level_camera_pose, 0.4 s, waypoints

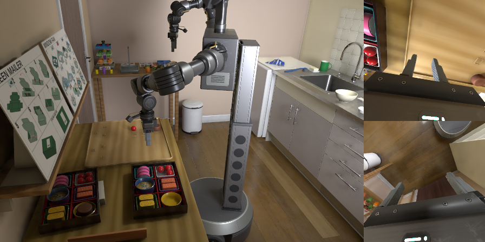R -50 404 2068, 0 100 0, -11 0 -99, 110. L -151 669 1164, 0 100 0, -23 0 97, 39. Base. Camera 753, 1 43 90, 100 -2 0
R487601767500600500489500401110 L462667541500600500477500597039 B500500500

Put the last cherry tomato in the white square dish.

L446668576500600500472500596039
